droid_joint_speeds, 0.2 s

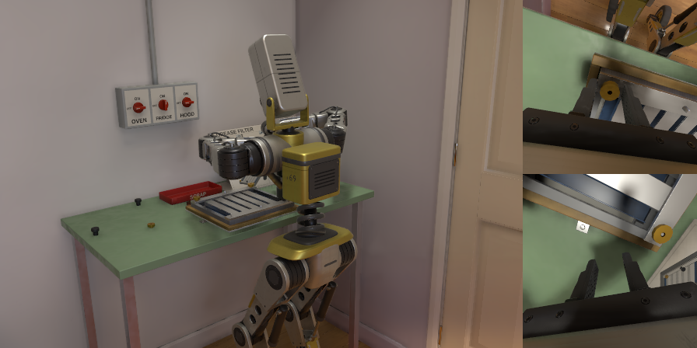R joints 102 55 -102 119 -85 85 120, 379 -206 87, 0 0 -100, 83 55 0, 38. L joints 87 -17 -93 104 87 -89 -56, 199 -139 59, 0 0 -100, -6 100 0, 37. Torso joints 385. Base. Camera -1125 1067 652, 75 -61 -27, -64 -77 -3

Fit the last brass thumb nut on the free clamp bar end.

[0.00, 0.00, 0.00, 0.00, 0.00, 0.00, 0.00, 0.66, 0.09, 0.00, 0.15, 0.01, 0.11, -0.10, 0.00, 0.66, 0.001, 0.000, 0.000, 0.00]
